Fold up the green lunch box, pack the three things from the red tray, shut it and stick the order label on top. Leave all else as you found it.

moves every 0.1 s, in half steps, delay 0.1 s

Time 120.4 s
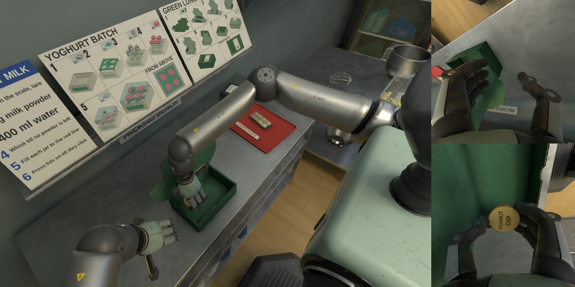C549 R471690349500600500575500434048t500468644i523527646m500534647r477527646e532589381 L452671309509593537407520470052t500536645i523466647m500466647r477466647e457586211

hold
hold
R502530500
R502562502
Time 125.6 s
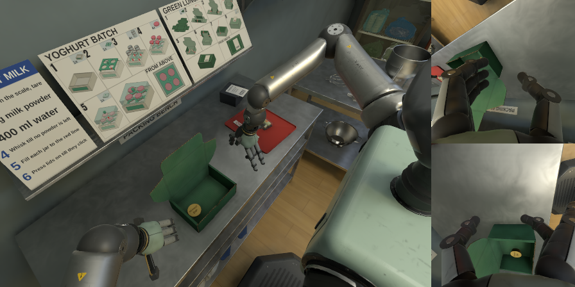C549 R522687408486598514562520424068t500450645i523602629m500535637r477603629e595584425 L453670309509593537407520470052t500536645i523466647m500466647r477466647e457586211

R521506571492558499500t500509492m500496496e514508503
R519508571492560499500t500509489m500497499
R515508573492558501500t500510488m500496500
R515510575492558501500t500510491m500497500
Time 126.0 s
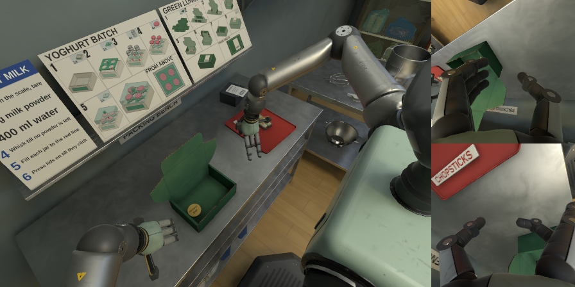C549 R526689424492599512523514404049t500463636i523602629m500529631r477603629e599586426 L452671309509593537407520470052t500536645i523466647m500466647r477466647e457586211

R515508573494558500500t500508496m500499500
R515508573494560500500t500500503i500498501m500492497r500498502
R513508573492558501500t500494503i500500499m500499500r500501500
R513510573492558501500t500498499i500501499e478514499
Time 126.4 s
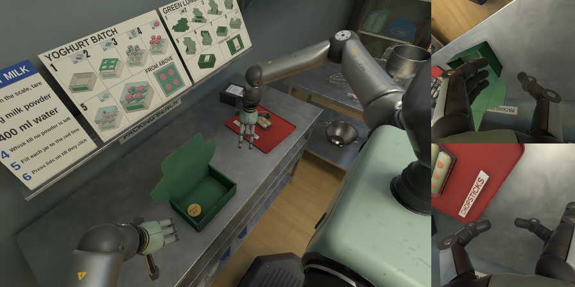C549 R529691441497600509478508403036t500469631i523601630m500523630r477602630e599590426 L453671309509593537407520470052t500536645i523466647m500466647r477466647e457586211

R513510575492558499500t500502497
R512508569492558501500
R512508563494560500500
R511518551496546500500t500503500m500500499
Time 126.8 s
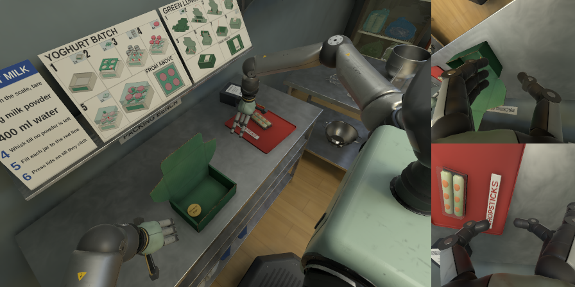C549 R531693455499600503442502419039t500469629i523603629m500525631r477602630e595593426 L452671309509593537407520470052t500536645i523466647m500466647r477466647e457586211

R508532538498524500500t500503500m500501500
R505532522500510500500
R503518508
R502504500500500500500
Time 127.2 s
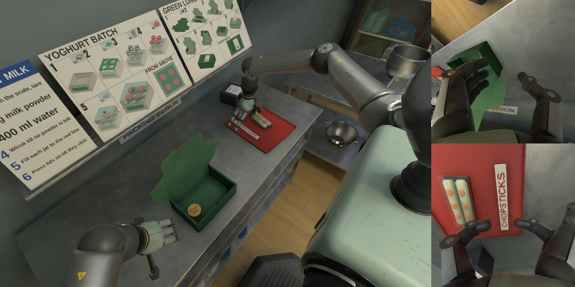C549 R532700464500600500425500434036t500472629i523603629m500526631r477602630e590598426 L453671309508593537407520470052t500536645i523466647m500466647r477466647e457586211

hold
R502498498
hold
hold
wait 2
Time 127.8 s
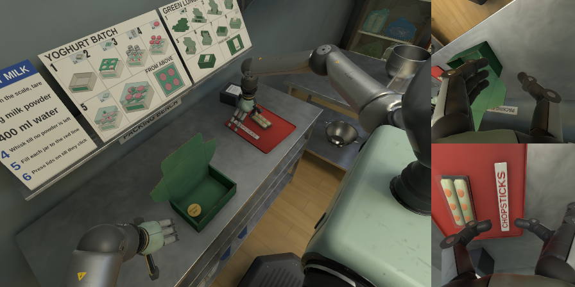C549 R532700464500600500425500434036t500472629i523603629m500526631r477602630e589599425 L453671309509593537407520470052t500536645i523466647m500466647r477466647e457586211

R500498496
hold
R502498496
hold
hold
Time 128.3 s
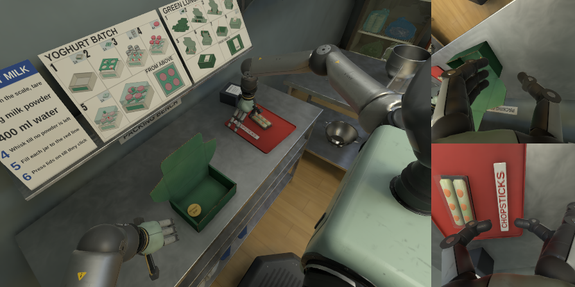C549 R532700464500600500425500434036t500472629i523603629m500526631r477602630e589599425 L453671309509593537407520470052t500536645i523466647m500466647r477466647e457586211

R506524496
R507550492500502500500
R508558494
R504550496
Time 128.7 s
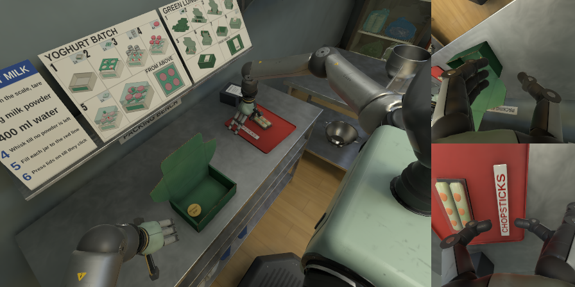C549 R533708463501600500424500435036t500472629i523603629m500526631r477602630e588604425 L453671309509593537407520470052t500536645i523466647m500466647r477466647e457586211

R504546498
R502540498
R502526498
R502512498
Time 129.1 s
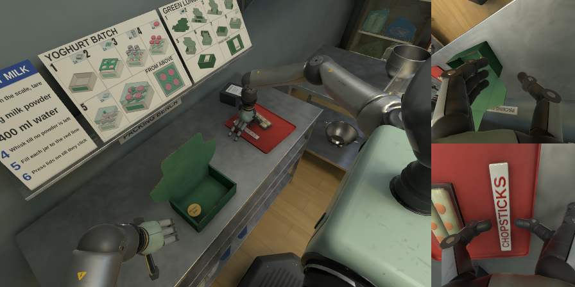C549 R533717463501600500424500435036t500472629i523603629m500526631r477602630e587608424 L453671309509593537407520470052t500536645i523466647m500466647r477466647e457586211

R502506498
hold
hold
Rt500501500m500499500
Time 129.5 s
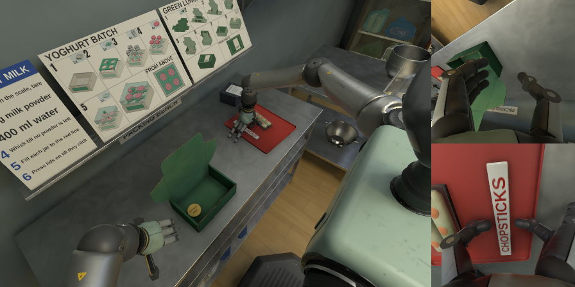C549 R533719463500600500424500435036t500472629i523603629m500526630r477602630e586609424 L453671309508593537407520470052t500536645i523466647m500466647r477466647e457586211

Rt500504500m500495500
hold
Rt500504500m500496500
Rt500504500m500495500
hold
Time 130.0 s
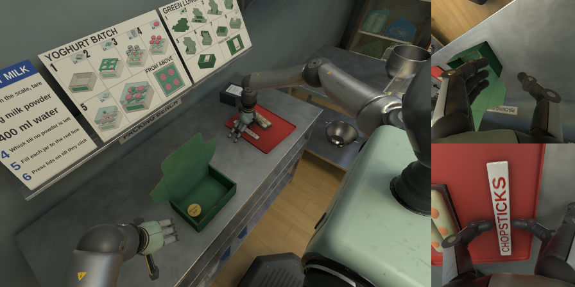C549 R533719463500600500424500435029t500475629i523603629m500521630r477602630e586609424 L453671309509593537407520470052t500536645i523466647m500466647r477466647e457586211

Rt500503500m500496501
Rt500504500m500496500
Rm500495500
Rt500500499m500499500
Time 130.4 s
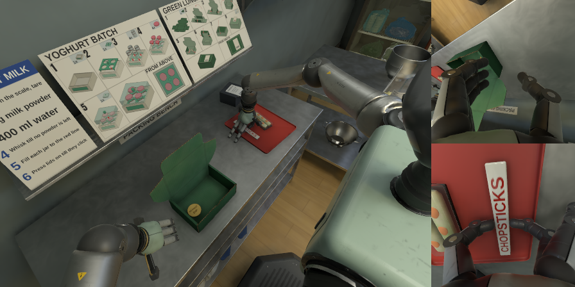C549 R533719463500600500424500435022t500478629i523603629m500517631r477602630e586609424 L453671309509593537407520470052t500536645i523466647m500466647r477466647e457586211

Rt500501498i500497502m500497498r500499501
Rt500502498i500494505m500495497r500495504
Rt500504499i500494505r500493506
Ri500494505m500495499r500493505
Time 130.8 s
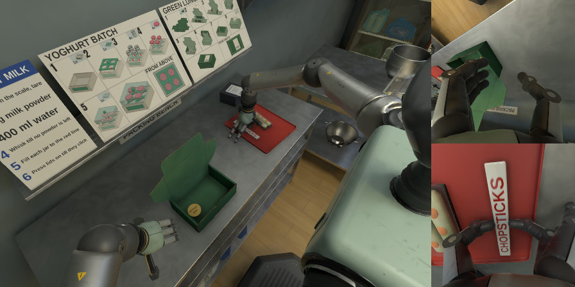C549 R533719463500600500424500435020t500478628i523598633m500516630r477598633e586610424 L453671309509593537407520470052t500536645i523466647m500466647r477466647e457586211

Ri500494505r500494505
Ri500493505r500494504
Rm500495498r500493505
R504498500i500493504r500495504
R504492500i500493504r500494504
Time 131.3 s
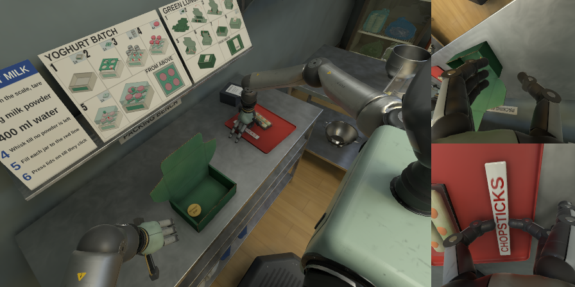C549 R533718463500600500424500435020t500478629i523593637m500516630r477594637e586609424 L453671309509593537407520470052t500536645i523466647m500466647r477466647e457586211

R504486500i500493504r500496503e496490498
R502480500i500494504r500498501e496486498
R502472498i500495503r500499500e500484500
R502454498i500496502r500501499e504474502
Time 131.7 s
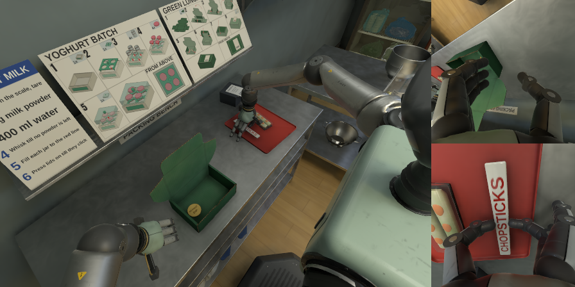C549 R533716463500600500424500435020t500478629i523586641m500516630r477590639e587607425 L453671309509593537407520470052t500536645i523466647m500466647r477466647e457586211

R502436498
R506432504
R511440511500502500500
R522458525500506500500
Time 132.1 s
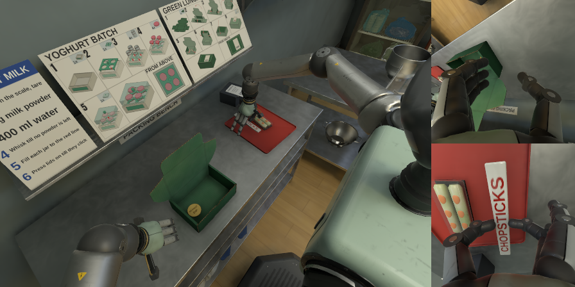C549 R534703464500600501424500435020t500479629i523582643m500516630r477587641e591599426 L453671309509593537407520470052t500536645i523466647m500466647r477466647e457586211

R532472538500508500500
R541490545500510500500
R539498548500510500500
R524500529
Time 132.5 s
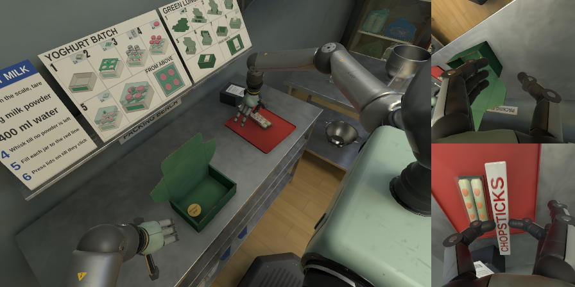C549 R540698472500600500420500439020t500479629i523582643m500516630r477587641e593598426 L453671309509593537407520470052t500536645i523466647m500466647r477466647e457586211

hold
R502498498
hold
R504500502
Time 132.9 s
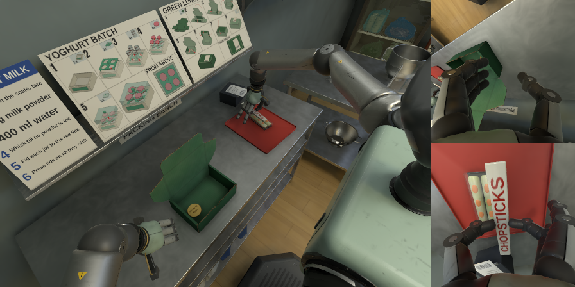C549 R543698475500600500419500441020t500479629i523582643m500516630r477587641e593599426 L453671309509593537407520470052t500536645i523466647m500466647r477466647e457586211

R513512517500502500500
R524524531
R530530538
R528530536
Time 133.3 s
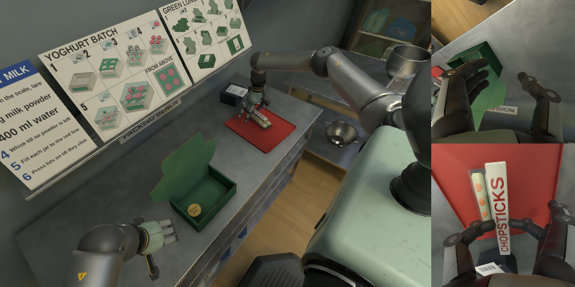C549 R546702480500600500419500442020t500479629i523582643m500516630r477587641e589603425 L453671309509593537407520470052t500536645i523466647m500466647r477466647e457586211

R520528525
R511526511502502500500
R504524502
R504522498
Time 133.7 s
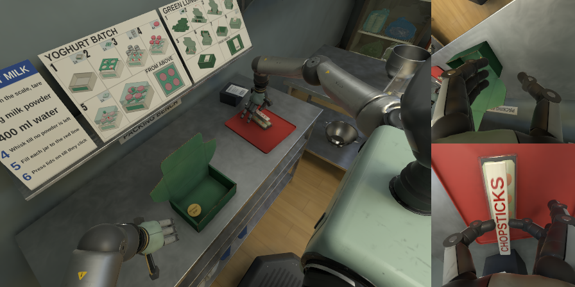C549 R549709486500600500418500443020t500479629i523582643m500516630r477587641e584609424 L453671309509593537407520470052t500536645i523466647m500466647r477466647e457586211

R504514498
R502506498t500502499m500496498r500503498
R502502496t500501500m500499500r500501499
R502500496t500499500m500501500r500501500
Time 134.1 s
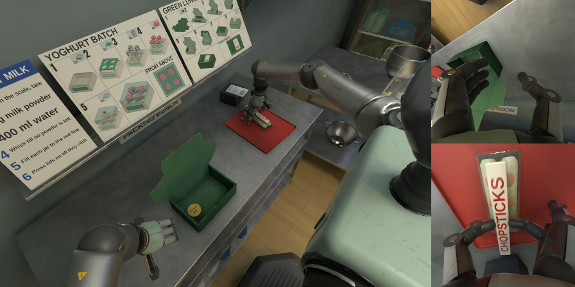C549 R549712486500600501418501443020t500478629i523582643m500516630r477587641e583611423 L453671309509593537407520470052t500536645i523466647m500466647r477466647e457586211

hold
R502496496t500499500m500501500
R502494496t500499500r500501500
R502492496t500496500i500501499m500503500r500501499
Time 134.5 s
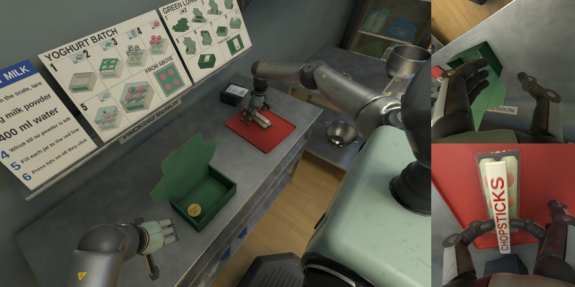C549 R549712486500600501418501443023t500477629i523582643m500518631r477588641e583611423 L453671309509593537407520470052t500536645i523466647m500466647r477466647e457586211

R502484496t500494500i500508496m500507500r500505496
R504472496t500496500i500514492r500506496
R504448498t500499500i500515491r500513490
R502434496i500511492r500510492
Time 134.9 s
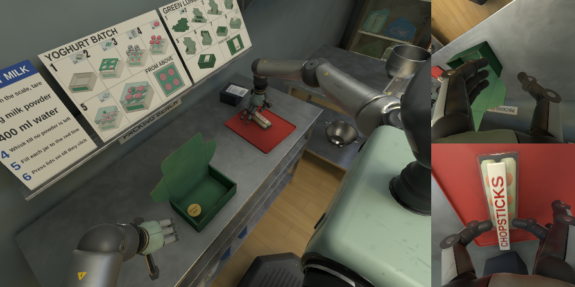C549 R549707486500600501418501443033t500473629i523593637m500524631r477590640e586606425 L453671309509593537407520470052t500536645i523466647m500466647r477466647e457586211

R502452496i500506494r500506495
Ri500504497r500505496
Ri500504496
hold
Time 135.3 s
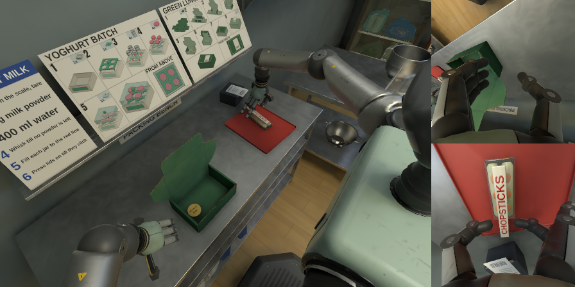C549 R549699486500600501418501443034t500473629i523599632m500525631r477594637e588603425 L453670309508593537407520470052t500536645i523466647m500466647r477466647e457586211

Ri500502498r500504497
Rr500504497
Rr500504497e492494499
R502496496r500504496
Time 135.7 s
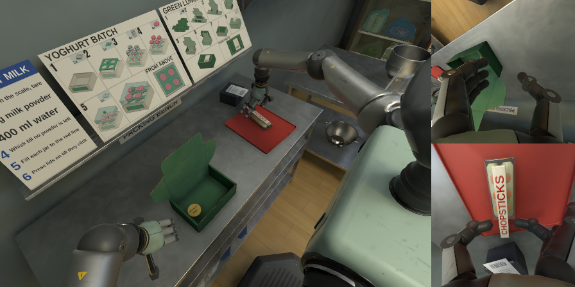C549 R549700486500600501418501443034t500474629i523603629m500525631r477598633e588602425 L453671309509593537407520470052t500536645i523466647m500466647r477466647e457586211

Rr500504496
hold
hold
R504498496t500499503i500498502m500502502r500500501
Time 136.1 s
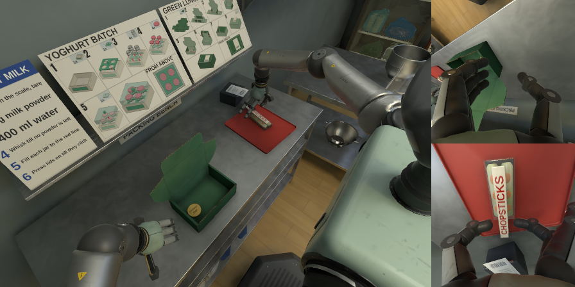C549 R549699485500600501418501443034t500474629i523603629m500525631r477602630e588601425 L453671309509593537407520470052t500536645i523466647m500466647r477466647e457586211

Rt500490510i500492507m500512510r500492506
Rt500473517i500482513m500530516r500482513
Rt500458514i500476515m500537513r500479514
Rt500464506i500479511m500531505r500486508
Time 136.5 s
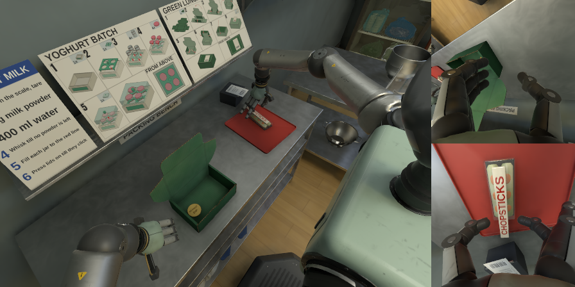C549 R549699485500600501418501443058t500463639i523595636m500539642r477593637e589601425 L453671309509593537407520470052t500536645i523466647m500466647r477466647e457586211

Rt500477499
Rt500488498m500511499
Rm500506499
hold
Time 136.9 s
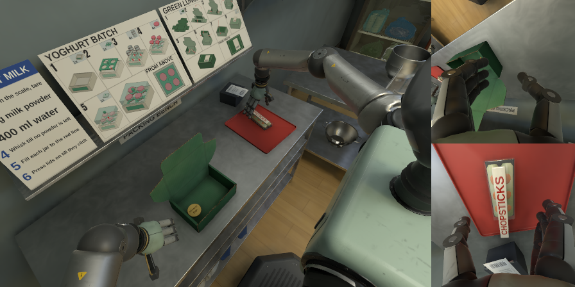C549 R549699485500600501418501443126t500426646i523575646m500573647r477574648e589601425 L453671309509593537407520470052t500536645i523466647m500466647r477466647e457586211

R504494494t500504499i500496500m500495500r500497498
R509486485t500508499i500493500m500492500r500493498
R515480479t500510499i500491500m500490500r500490498
R517478477t500510500i500490500m500490500r500493498
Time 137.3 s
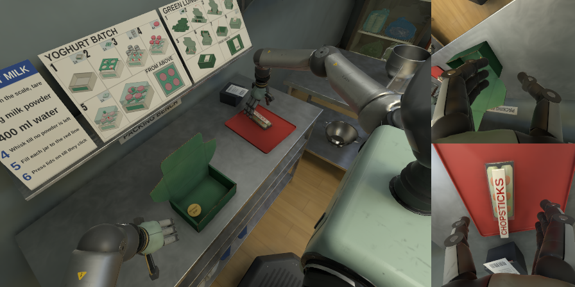C549 R550698484501600501418501443121t500429646i523570647m500568647r477569649e591600426 L452671309509593537407520470052t500536645i523466647m500466647r477466647e457586211

R517480479t500509500i500490500m500490500r500493499
R515480479t500507500i500489500m500489500r500492500
R511486483t500506500i500489500m500489500r500490500
Rt500506500i500490500m500496500r500489500
